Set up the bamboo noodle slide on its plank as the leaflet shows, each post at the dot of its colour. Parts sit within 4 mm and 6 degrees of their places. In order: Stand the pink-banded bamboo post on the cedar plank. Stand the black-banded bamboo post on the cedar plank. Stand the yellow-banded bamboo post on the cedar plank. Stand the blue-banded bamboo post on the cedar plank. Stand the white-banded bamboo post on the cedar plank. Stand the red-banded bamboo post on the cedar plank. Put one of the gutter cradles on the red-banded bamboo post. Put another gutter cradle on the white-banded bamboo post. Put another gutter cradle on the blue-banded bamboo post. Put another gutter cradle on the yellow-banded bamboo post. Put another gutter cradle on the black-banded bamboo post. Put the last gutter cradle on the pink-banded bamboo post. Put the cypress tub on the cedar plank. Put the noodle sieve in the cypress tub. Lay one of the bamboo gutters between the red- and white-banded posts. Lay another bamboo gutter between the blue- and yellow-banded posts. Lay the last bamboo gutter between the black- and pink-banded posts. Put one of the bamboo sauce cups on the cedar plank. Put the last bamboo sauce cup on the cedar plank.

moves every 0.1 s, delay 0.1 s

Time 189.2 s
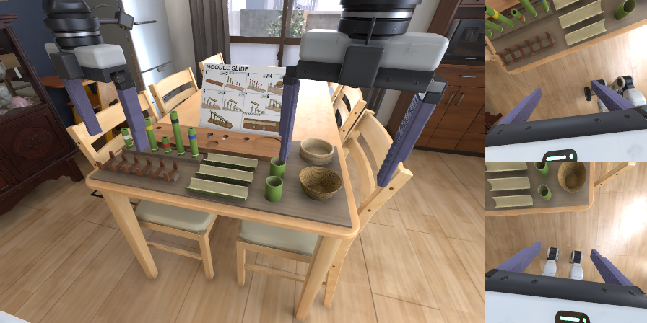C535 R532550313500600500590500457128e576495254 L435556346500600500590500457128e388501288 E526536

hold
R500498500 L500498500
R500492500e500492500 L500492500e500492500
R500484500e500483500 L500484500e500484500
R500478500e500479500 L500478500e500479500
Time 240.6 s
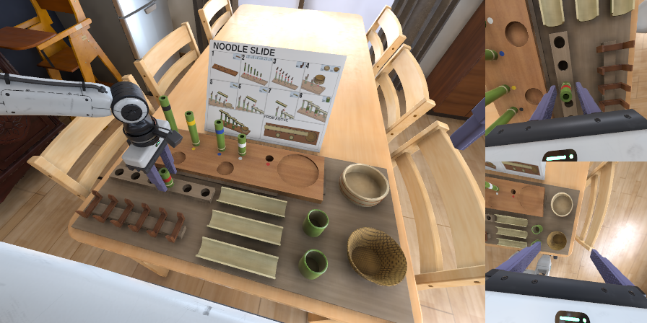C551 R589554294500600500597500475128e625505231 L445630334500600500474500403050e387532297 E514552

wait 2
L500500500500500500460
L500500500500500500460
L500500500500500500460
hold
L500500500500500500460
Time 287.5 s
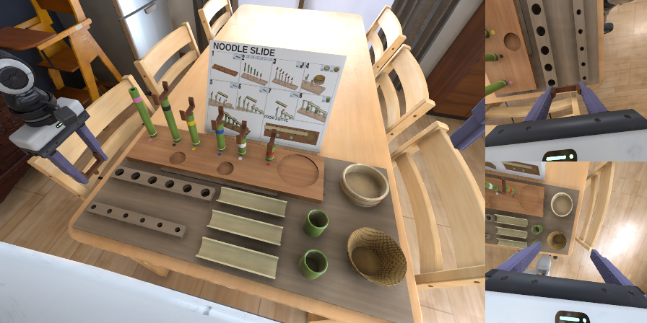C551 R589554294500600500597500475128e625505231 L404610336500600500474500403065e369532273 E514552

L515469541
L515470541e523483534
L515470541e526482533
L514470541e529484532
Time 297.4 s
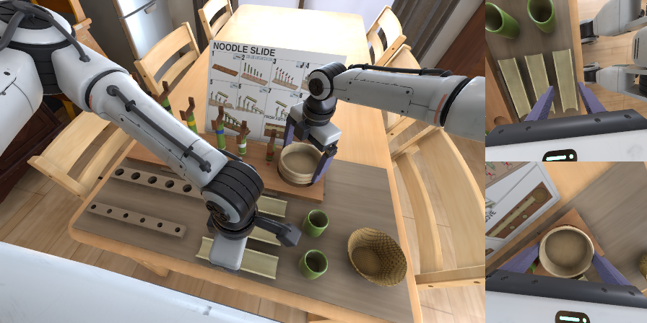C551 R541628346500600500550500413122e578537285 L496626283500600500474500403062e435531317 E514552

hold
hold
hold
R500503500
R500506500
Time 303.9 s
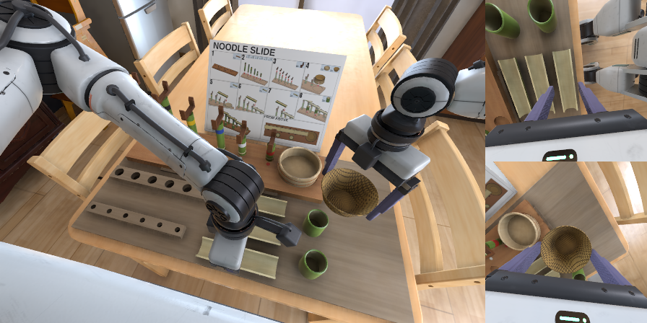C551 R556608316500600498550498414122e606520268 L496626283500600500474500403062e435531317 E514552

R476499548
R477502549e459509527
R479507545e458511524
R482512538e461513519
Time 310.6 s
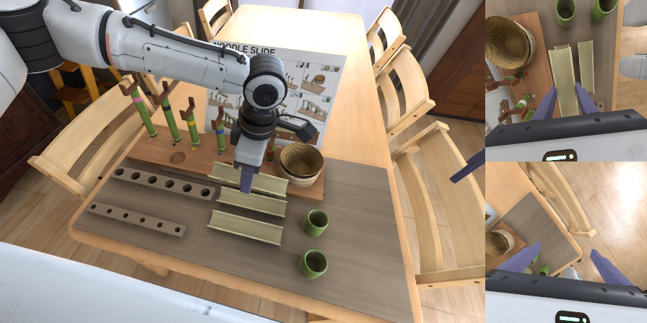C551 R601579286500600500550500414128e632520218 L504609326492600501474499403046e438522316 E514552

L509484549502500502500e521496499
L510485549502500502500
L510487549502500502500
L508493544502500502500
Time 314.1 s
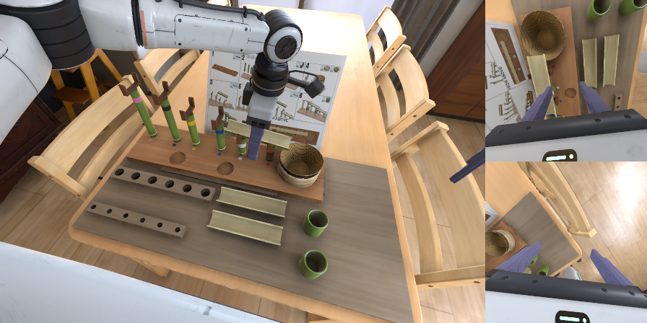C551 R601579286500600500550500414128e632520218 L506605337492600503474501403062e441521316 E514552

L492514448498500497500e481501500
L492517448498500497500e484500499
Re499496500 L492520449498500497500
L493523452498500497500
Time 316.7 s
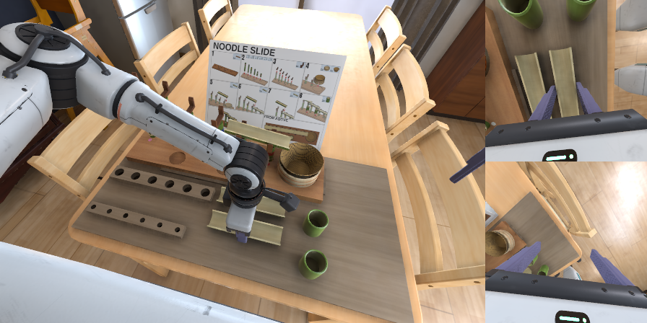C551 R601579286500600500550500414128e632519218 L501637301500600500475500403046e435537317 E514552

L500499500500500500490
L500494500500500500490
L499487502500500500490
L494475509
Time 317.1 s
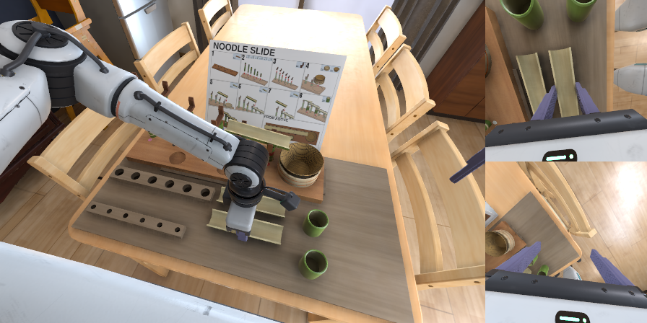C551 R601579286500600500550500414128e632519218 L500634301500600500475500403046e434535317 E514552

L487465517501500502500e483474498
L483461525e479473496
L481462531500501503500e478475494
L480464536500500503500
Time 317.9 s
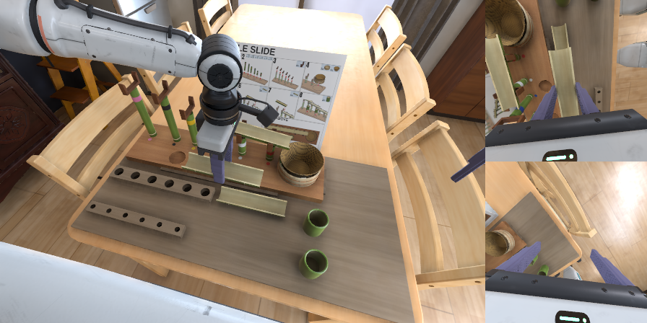C551 R601579286500600500550500414128e632519218 L485603329494600501474500403046e418518313 E514552

L483473544501500503500e500489498
L483475546502500503500e503490499
L484478547502500503500e507495501
L484481548e511496502
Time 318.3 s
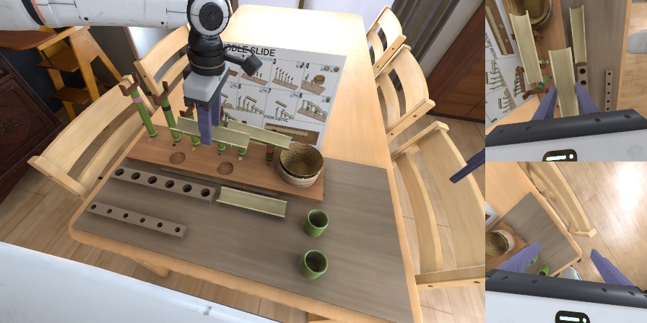C551 R601579286500600500550500414128e632519218 L478592349490600502474500403046e419515312 E514552

L485483549501500502500
L487490544502500503500
L491499536502500503500
L495507521
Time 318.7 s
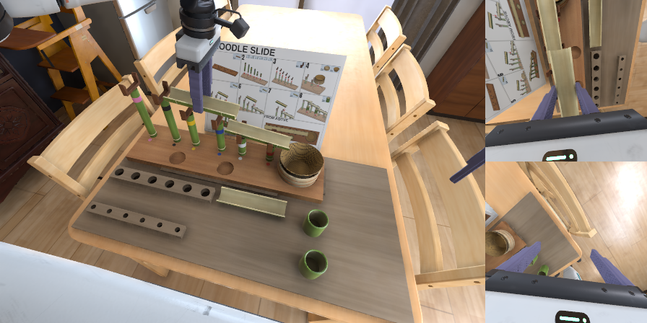C551 R601579286500600500550500414128e632519218 L472588368487599502474499403046e427516314 E514552

L499511508
L500511501
L500508499
L500504500
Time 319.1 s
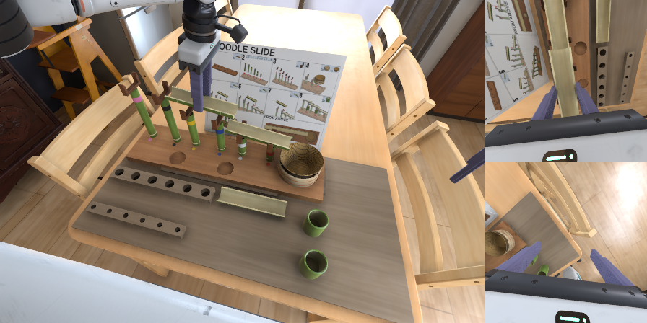C551 R601579286500600500550500414128e632519218 L472592370487599504474500403046e427518315 E514552

hold
hold
hold
L500504500
L500509500
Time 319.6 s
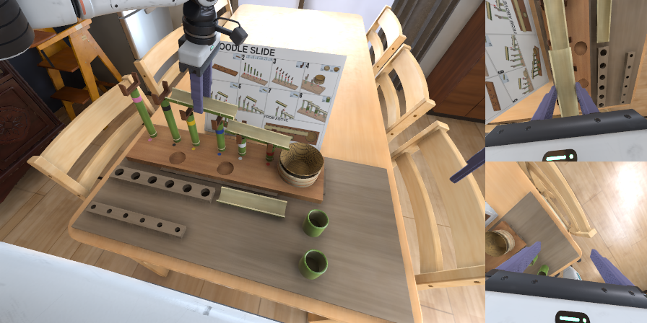C551 R601579286500600500550500414128e632519218 L472593370487599504474500403046e427519315 E514552

L500511500
L500512499
L500511499
L500508500500500500526
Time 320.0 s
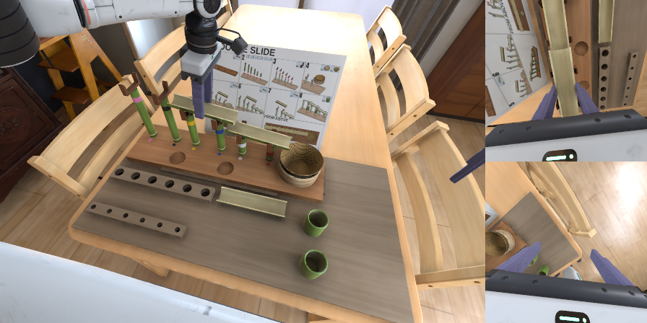C551 R601579286500600500550500414128e632519218 L472598370487599504474500403046e427521315 E514552

L500504500
hold
L500501500
hold
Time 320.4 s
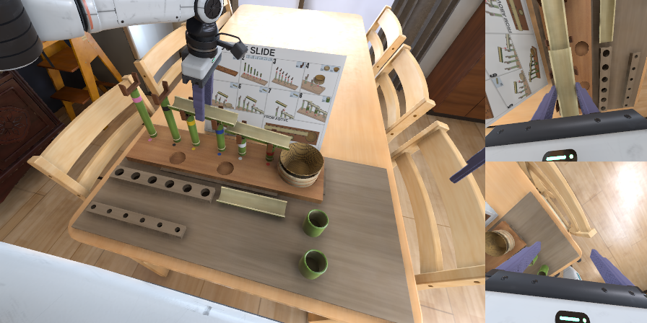C551 R601579286500600500550500414128e632519218 L472599370487599504474500403065e427522316 E514552

hold
hold
hold
L500491500
L501483498e500489498
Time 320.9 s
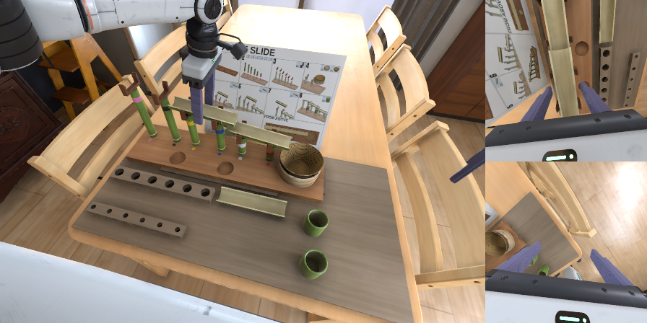C551 R601579286500600500550500414128e632519217 L472597370487599503474500403072e427521315 E514552

L508481488500500499500e497486497
L516484477500500498490e493487496
L522492467499500498500
L526500461499500498500
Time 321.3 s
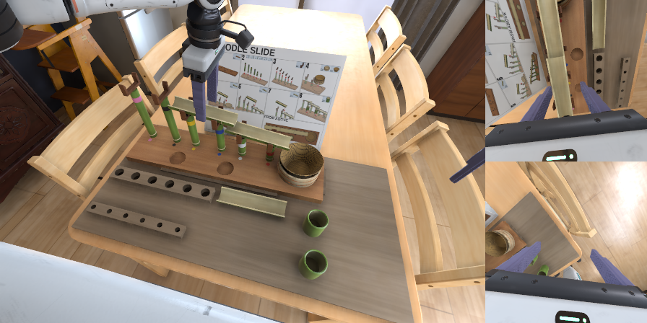C551 R601579286500600500550500414128e632519218 L478591361489599503474500403072e425516314 E514552

L527508459499500497500
L527514460498500497500
L526519461498500497500e506503502
L526523462499500497500e508503502
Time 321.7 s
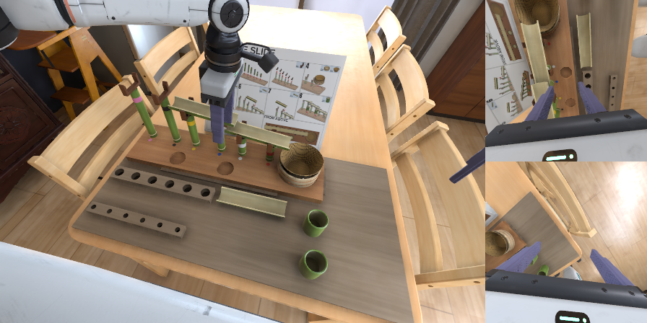C551 R601579286500600500550500414128e632519218 L490597343493600503474501403062e426517314 E514552

L524526463499500497500
L523529465498500497500
L521532468498500497500
L520535470499500497500
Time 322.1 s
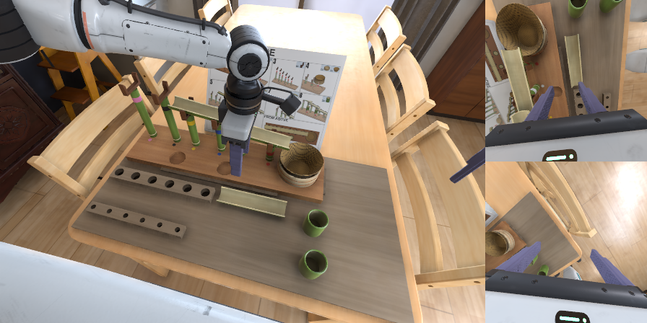C551 R601579286500600500550500414128e632519218 L500609327496600501474500403062e431521316 E514552

L517535475499500497500
L513532481e513515503
Re500501501 L507526490500500498500e508511501
L502518497
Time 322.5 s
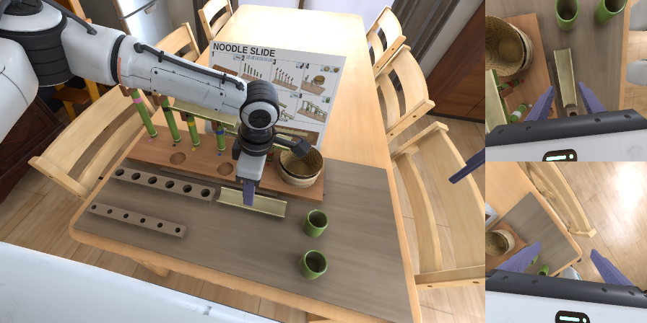C551 R601580286500600500550500414128e632519218 L505624319499600501475500403062e436529317 E514552

L500509499
L500502501
hold
hold
L500505500
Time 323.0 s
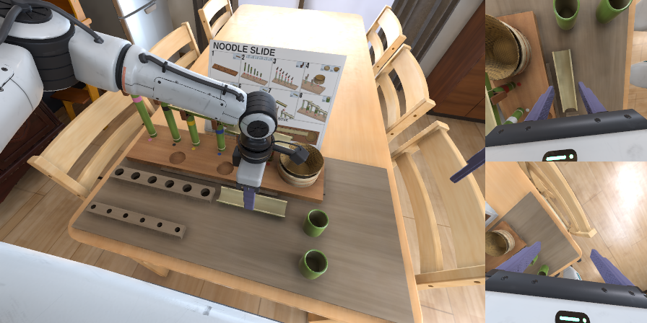C551 R601579286500600500550500414128e632519218 L505626319500600501474501403062e436530317 E514552

L500512501499501500500
L500519500
L500522500500500500500
L500518500
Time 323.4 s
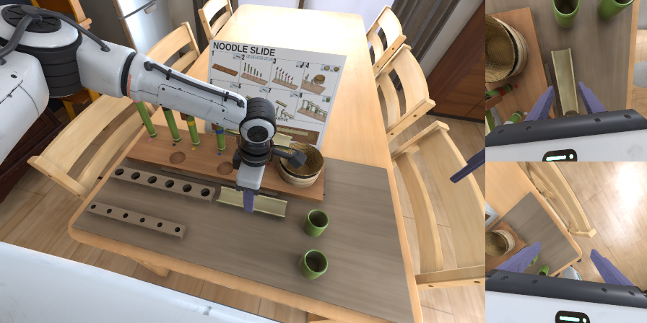C551 R601579286500600500550500414128e632519218 L505632319500600499474499404062e437534317 E514552

L499513500
L500507500
L500503500
hold
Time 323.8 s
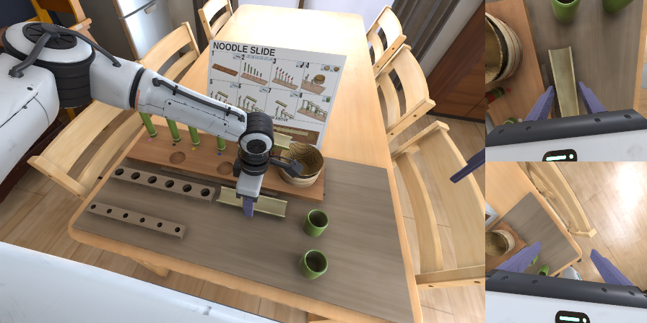C551 R601579286500600500550500414128e632519218 L505637319500600500474500403062e438537317 E514552

hold
L500499500500500500460
L500499500500500500460
L500500500500500500460
L500500500
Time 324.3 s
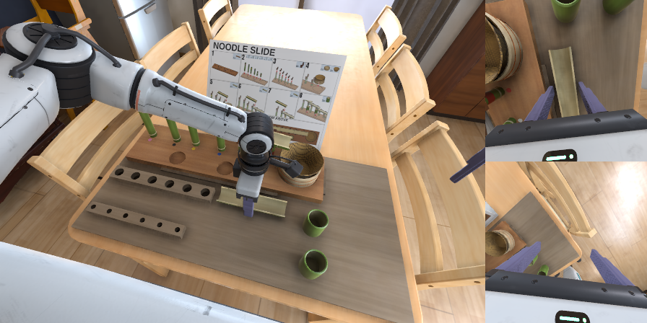C551 R601579286500600500550500414128e632519218 L505637319500600500474500403056e438536317 E514552

L500500500500500500460
L500500500500500500490
L500499500500500500490
L500494500500500500490
L499487501
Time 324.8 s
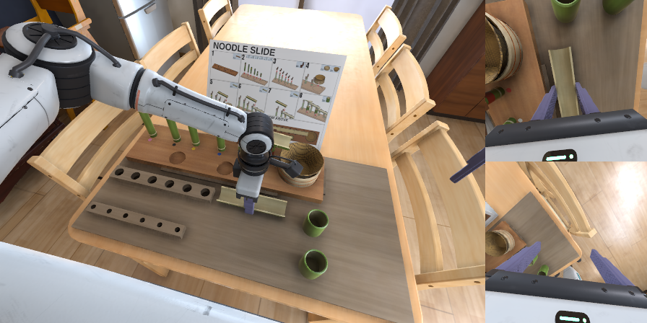C551 R601579286500600500550500414128e632519218 L505636319500600500474500404046e437536317 E514552

Re500500500 L490475505500500501500e489482500
L480465510500500502500e479474498
L473460514500500502500
L469460517500500502500
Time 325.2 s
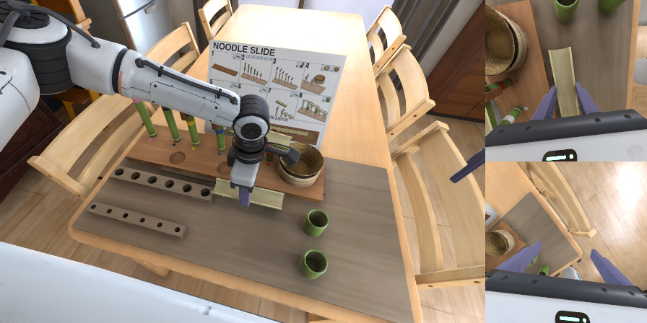C551 R601579286500600500550500414128e632519218 L499624322499600501474500404046e429527316 E514552

L467462520500500502500
L466463522500500503500
L466464523e476482490
L465466525500500502500e477483489
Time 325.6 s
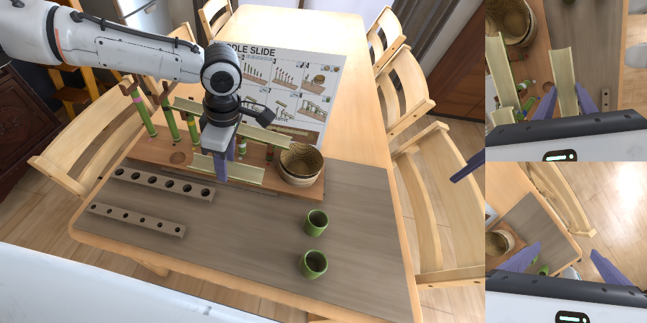C551 R601579286500600500550500414128e632519218 L485607331496600501474500404046e416519312 E514552

L464467527501500502500
L464468528501499503500
L465470529
L465472530500500502500
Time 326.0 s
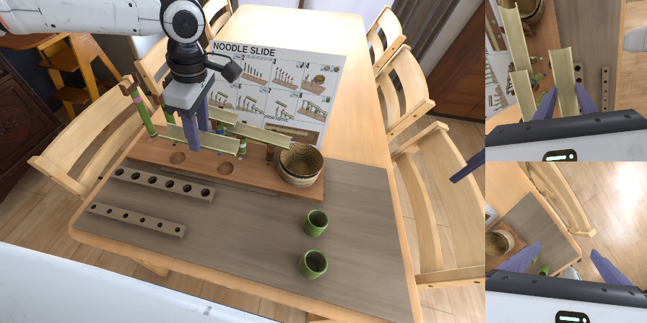C551 R601579286500600500550500414128e632519218 L469593343493600501474500403046e407515308 E514552

L464473532501500502500e491492493
L464475533501500503500e496492495
L465477535501500503500e500495498
L465480537501500503500e503497500
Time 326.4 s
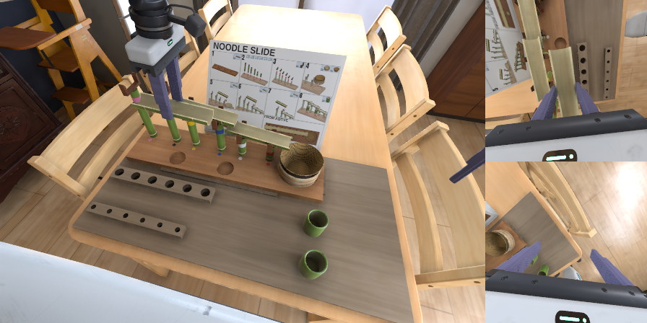C551 R601579286500600500550500414128e632519218 L453581358491600502474499403046e404512306 E514552

L465483538e507497502
L465487538502500502500
L469493536502500503500
L475501531
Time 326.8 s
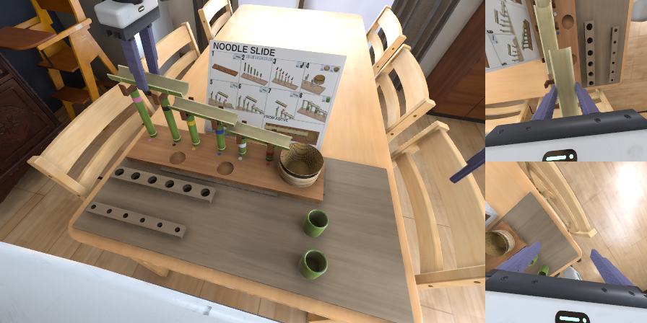C551 R601579286500600500550500414128e632519218 L438574374489599502474499403046e409512308 E514552

L487508519501500502500
L496512507
L500511501
L500508500
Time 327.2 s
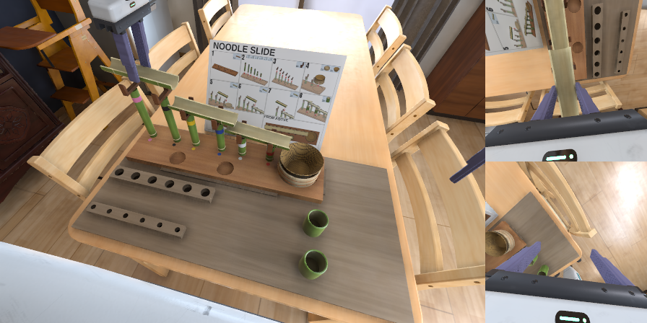C551 R601579286500600500550500414128e632519218 L433577380486599503474499403046e411515310 E514552

L501504500
hold
hold
hold
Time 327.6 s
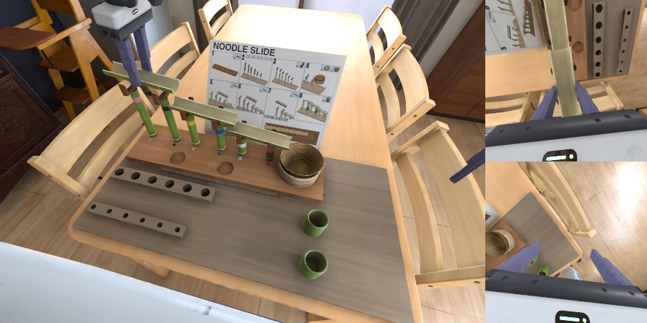C551 R601579286500600500550500414128e632519218 L433579380486599503474500403046e411515310 E514552

L500505500
L500509500
L500511499
L500511499
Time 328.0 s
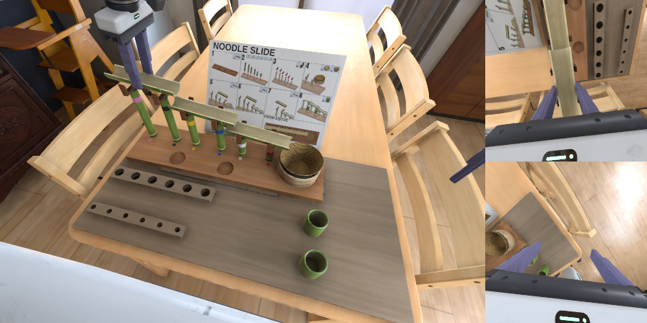C551 R601579286500600500550500414128e632519218 L433582380486599503474499403046e411517310 E514552

L500510500
L500508501500500500526
L500505500
hold
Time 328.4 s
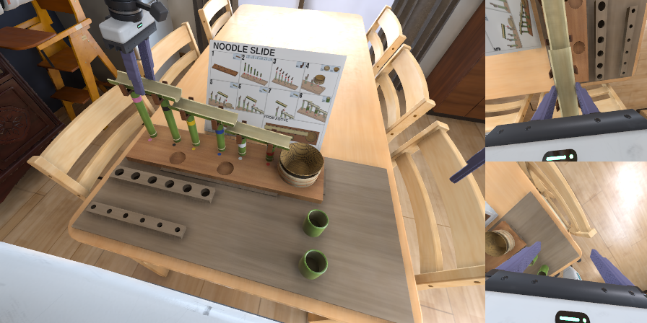C551 R601579286500600500550500414128e632519218 L433585380486599503474500403046e410518310 E514552

hold
hold
hold
hold
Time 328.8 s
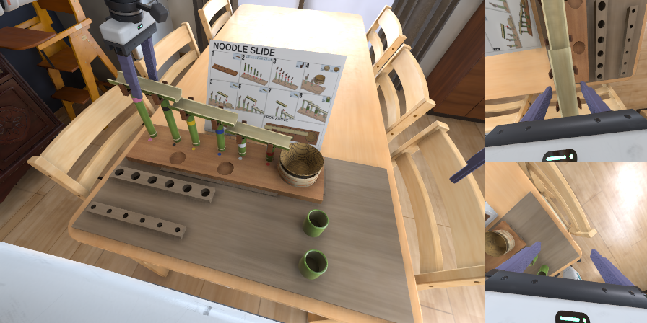C551 R601579286500600500550500414128e632519218 L433586380486599503474500403072e410518310 E514552

hold
L500491500e502492499
L502483499501499500500
L514485491501494498500
L527493482502488497500
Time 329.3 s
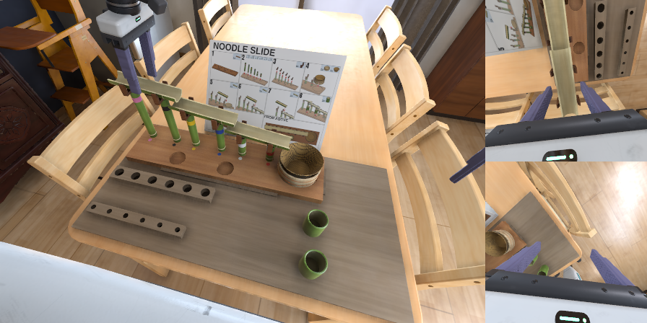C551 R601579286500600500550500414128e632519218 L435581379487599504478501402072e410515309 E514552

L536499476502485496500
L541503472502484496500
L543506471502484496500e499495498
L543507471502484496504e502494499
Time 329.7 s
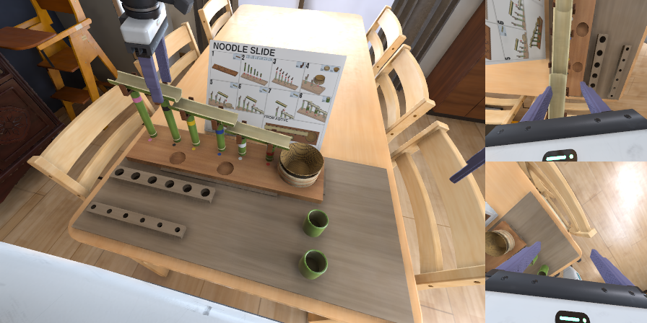C551 R601579286500600500550500414128e632519218 L453582367492599506502506400072e408513308 E514552

L543508471501485495500e505496501
L542509471501485495500
L542510471501484495500
L542511472502484496500
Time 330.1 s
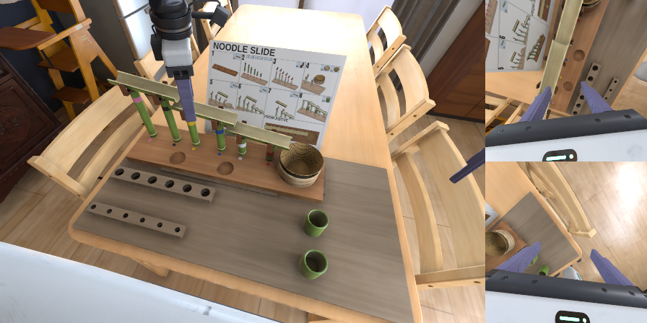C551 R601579286500600500550500414128e632519218 L471585354497600507526508404076e411512309 E514552

L542511472502485496500e516497505
L542511472502485495500e518496505
L542512472502484495500e522497506
L542513472501484495500e525497506
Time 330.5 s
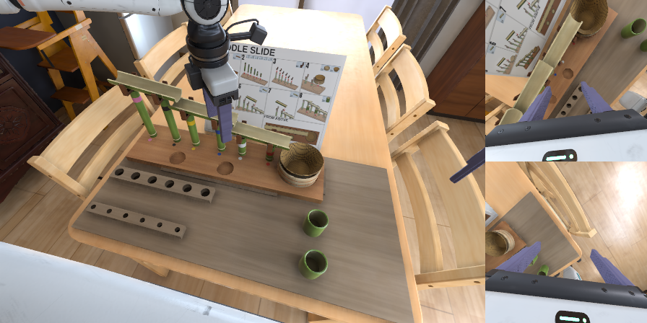C551 R601579286500600500550500414128e632519218 L490591342500599511548509413076e419510311 E514552

L541513473501485496500e528499506
L541514473502485496500e531501506
L541515473502484495500e533502505
L541515473502484495500e536501503
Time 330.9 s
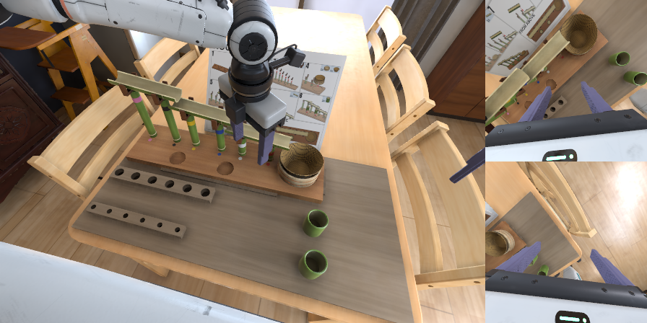C551 R601579286500600500550500414128e632519218 L508597330503599514568508427076e434510314 E514552

L540515473502485496500
L540516473502485496500
L540517473502485495500
L540518473502484495500e543507494
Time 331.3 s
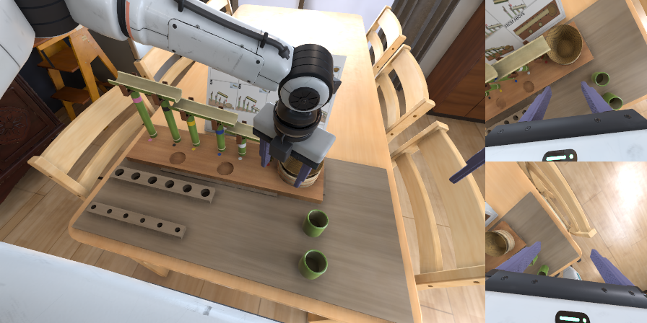C551 R601579286500600500550500414128e632519218 L526604318505598518583506445076e452513313 E514552

L540518474502484495500e546507490
L538520475503485496500
L532521478503485496500
L526520482502486495500
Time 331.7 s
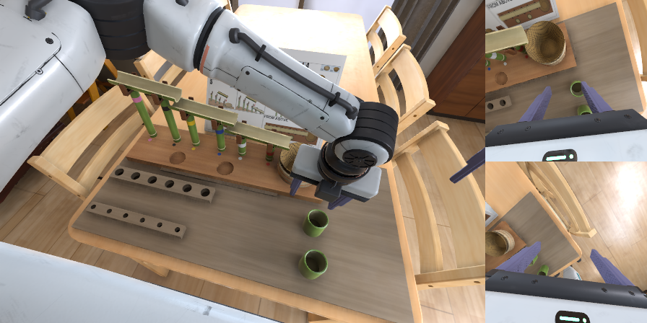C551 R601579286500600500550500414128e632519218 L542613307506597524594503467076e472517308 E514552

L515518491501491497500
L504515498
L500509500500500499500
hold
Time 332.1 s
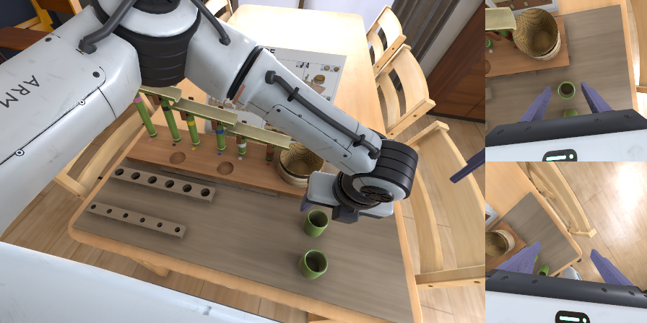C551 R601579286500600500550500414128e632519218 L546619304506597525597500474076e477521306 E514552

hold
hold
L498506501
L497513500
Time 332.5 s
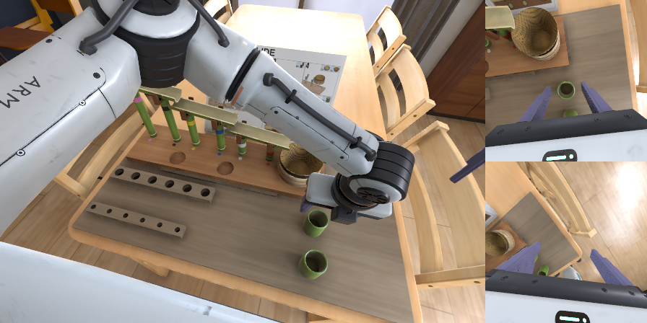C551 R601579286500600500550500414128e632519218 L546620304507597525597500474076e476522307 E514552

L498520500e504508499
L500524500e505513499
L500523500e502519501
L500520500e500524502
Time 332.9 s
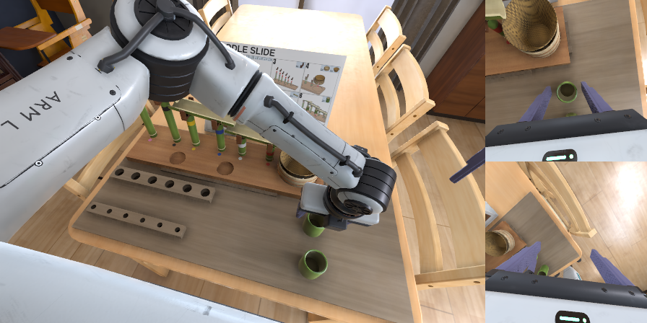C551 R601579286500600500550500414128e632519218 L545630304507597525597500474076e478528307 E514552

L500515500
L500510500
L500505500
hold
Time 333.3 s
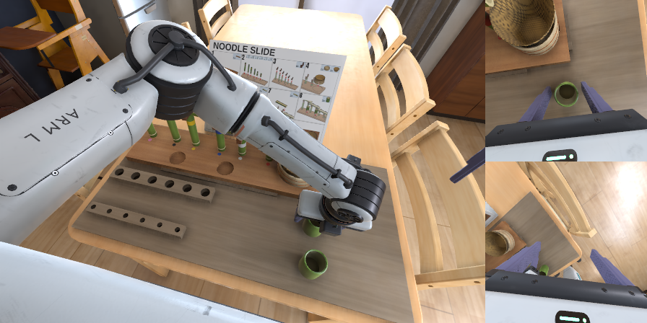C551 R601579286500600500550500414128e632519218 L545635304507597525597500474076e478533307 E514552

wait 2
L500500500500500500460
L500500500500500500460
L500500500500500500460
hold
L500500500500500500460
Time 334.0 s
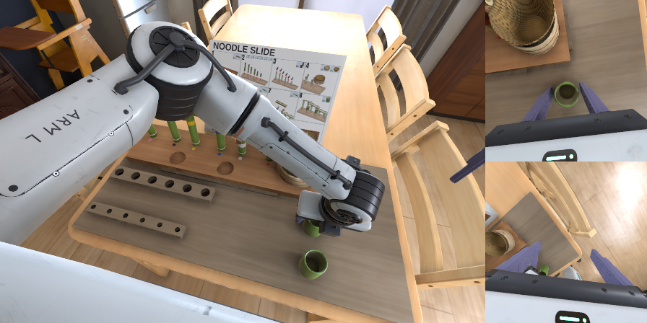C551 R601579286500600500550500414128e632519218 L545635304507597525597500474050e478533307 E514552

L500500500500500500490
L500497500500500500490
L500492500500500500490
L492488504
